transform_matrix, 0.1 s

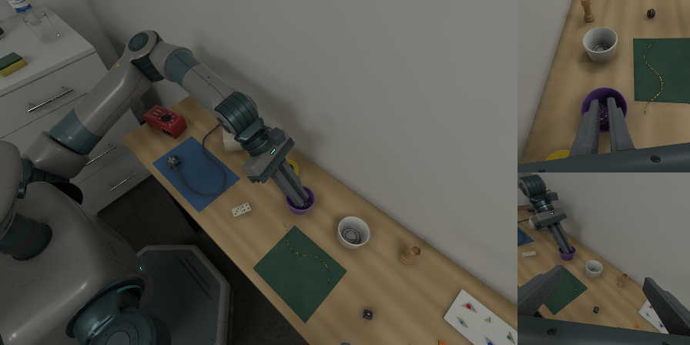R 336 -537 251, 75 48 -45, 58 -81 9, 128. L 515 -246 40, 12 -63 -76, -98 -20 0, 13. Camera 244 -417 625, 36 42 -83, 71 -70 -5
right matrix: 0.320 0.575 0.753 0.336 0.330 -0.812 0.481 -0.537 0.888 0.095 -0.450 0.251; gripper: 0.128
left matrix: 0.152 -0.981 0.124 0.515 -0.750 -0.196 -0.632 -0.246 0.644 0.003 -0.765 0.040; gripper: 0.013

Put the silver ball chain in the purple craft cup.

right matrix: 0.319 0.575 0.753 0.336 0.331 -0.812 0.480 -0.537 0.888 0.096 -0.450 0.251
left matrix: 0.151 -0.981 0.124 0.512 -0.749 -0.195 -0.633 -0.232 0.645 0.002 -0.764 0.068
